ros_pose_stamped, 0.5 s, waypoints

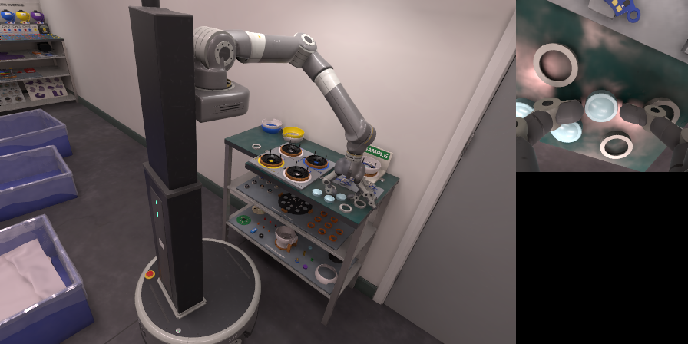R 477 -324 11, 0 0 -100, 53 -85 1, 40, tips 0 -33 158, 30 124 158, 0 30 160, -30 125 157. Base. Camera -406 -824 674, 55 65 -53, 79 -60 9
pose: {position: {x: 0.4765, y: -0.3240, z: 0.0109}, orientation: {x: 0.961, y: 0.277, z: 0.002, w: 0.002}}
gripper: {position: 0.0400}
thumb: {thumb_x: 0.0000, thumb_y: -0.0330, thumb_z: 0.1581}
index: {index_x: 0.0303, index_y: 0.1237, index_z: 0.1580}
middle: {middle_x: 0.0000, middle_y: 0.0303, middle_z: 0.1604}
ring: {ring_x: -0.0303, ring_y: 0.1245, ring_z: 0.1570}
base: {forward: 0.0000, left: 0.0000, turn_left: 0.000}

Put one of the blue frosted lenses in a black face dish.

pose: {position: {x: 0.4765, y: -0.3239, z: 0.0111}, orientation: {x: 0.960, y: 0.281, z: -0.002, w: -0.001}}
gripper: {position: 0.0291}
thumb: {thumb_x: 0.0000, thumb_y: -0.0303, thumb_z: 0.1574}
index: {index_x: 0.0303, index_y: 0.1250, index_z: 0.1574}
middle: {middle_x: 0.0000, middle_y: 0.0242, middle_z: 0.1594}
ring: {ring_x: -0.0303, ring_y: 0.1246, ring_z: 0.1569}
base: {forward: 0.0001, left: 0.0000, turn_left: 0.000}
